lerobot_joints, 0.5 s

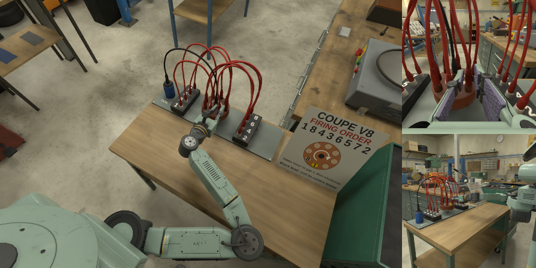R joints 66 92 -80 133 -157 69 79, 812 10 149, 98 2 -20, 2 -100 0, 21. Torso joints 519. Base. Camera 320 -214 851, 42 27 -86, 53 -85 -1
{"j1.pos": 65.6, "j2.pos": 92.5, "j3.pos": -80.1, "j4.pos": 133.1, "j5.pos": -156.8, "j6.pos": 69.0, "j7.pos": 79.3, "grip.pos": 17, "t1.pos": 518.9, "forward.pos": 0.0, "left.pos": 0.0, "turn_left.pos": 0.0}

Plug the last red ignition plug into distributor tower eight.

{"j1.pos": 72.0, "j2.pos": 102.2, "j3.pos": -60.8, "j4.pos": 137.8, "j5.pos": -119.5, "j6.pos": 77.4, "j7.pos": 72.3, "grip.pos": 17, "t1.pos": 518.8, "forward.pos": 0.0, "left.pos": 0.1, "turn_left.pos": 0.0}
